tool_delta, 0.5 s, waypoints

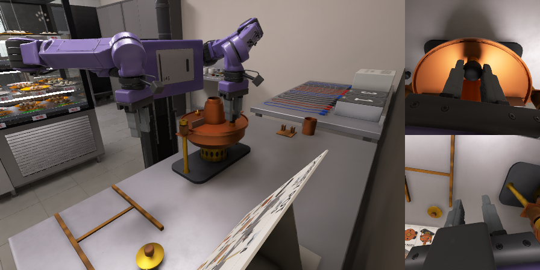R -183 234 554, 0 100 0, 38 0 92, 32. L 102 244 696, 1 100 2, -80 2 -61, 30. Base. Camera 455, -1 41 91, 100 2 0

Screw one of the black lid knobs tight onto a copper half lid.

R500500500 L500501500499501631490 B500500500
